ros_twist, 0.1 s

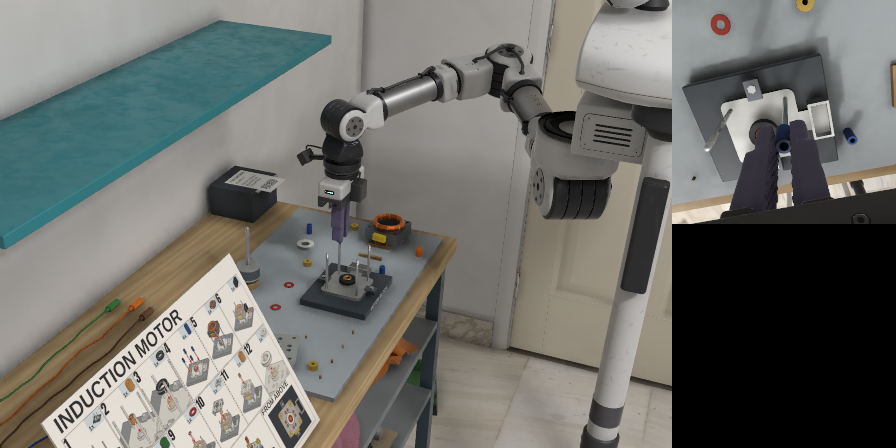R 649 -19 943, 0 1 -100, -1 -100 -1, 11. Base. Camera 102 1380 1733, 33 -83 -46, -93 -38 2

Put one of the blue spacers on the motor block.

twist: {linear: {x: 0.003, y: -0.009, z: -0.083}, angular: {x: 0.00, y: 0.00, z: 0.00}}
gripper: {position: 0.008}
cmd_vel: {linear: {x: 0.000, y: 0.000}, angular: {z: 0.00}}
